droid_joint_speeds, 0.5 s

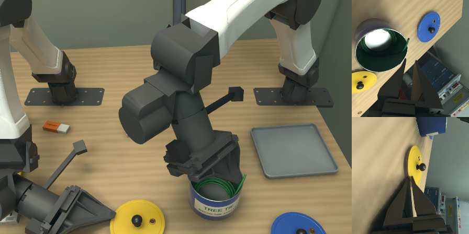R joints 0 27 131 -17 29 43, 405 -135 863, 31 87 -38, 12 36 93, 6. L joints 46 32 70 75 122 1, 387 88 964, 41 34 -84, 58 62 53, 18. Camera 716 -9 1442, -70 0 -71, 0 100 0

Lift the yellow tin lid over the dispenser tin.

[0.01, 0.04, 0.08, -0.48, -0.12, 0.33, 0.93, 0.00, 0.00, 0.00, 0.00, 0.00, 0.00, 0.75]
